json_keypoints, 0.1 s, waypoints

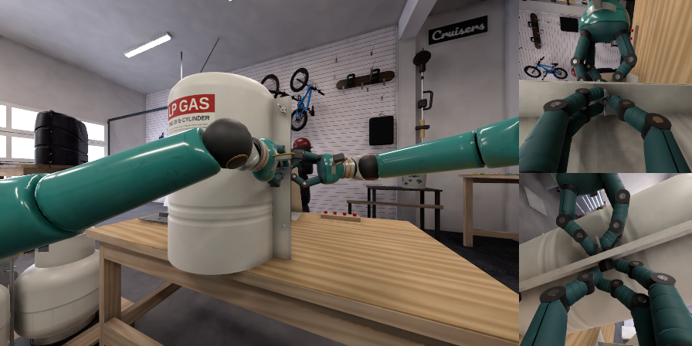R 636 -223 865, 25 97 -3, 31 -5 95, 0, tips 0 -11 144, 12 19 147, -12 -6 141. L 604 -187 870, 76 -64 -12, -10 7 -99, 5, tips 0 13 146, 12 -10 146, -12 -9 146. Base. Head -14 0. Camera 171 -22 856, 97 -24 0, -24 -97 0
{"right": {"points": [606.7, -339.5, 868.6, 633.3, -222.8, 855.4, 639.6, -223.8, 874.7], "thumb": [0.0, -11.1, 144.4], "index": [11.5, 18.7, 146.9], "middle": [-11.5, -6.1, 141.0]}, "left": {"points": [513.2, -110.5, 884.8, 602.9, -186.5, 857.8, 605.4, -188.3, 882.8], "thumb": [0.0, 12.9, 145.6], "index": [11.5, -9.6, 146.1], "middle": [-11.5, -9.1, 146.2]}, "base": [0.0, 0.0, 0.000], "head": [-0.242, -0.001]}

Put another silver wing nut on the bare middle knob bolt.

{"right": {"points": [606.1, -338.9, 869.2, 632.7, -222.2, 856.1, 638.8, -223.2, 875.1], "thumb": [0.0, 12.3, 131.9], "index": [11.5, -12.7, 131.5], "middle": [-11.5, -15.0, 135.1]}, "left": {"points": [510.1, -113.3, 884.6, 604.2, -184.4, 860.6, 603.4, -189.2, 880.0], "thumb": [0.0, 6.4, 143.3], "index": [11.5, -5.2, 144.5], "middle": [-11.5, -5.1, 144.7]}, "base": [0.1, -0.1, 0.000], "head": [-0.226, 0.003]}
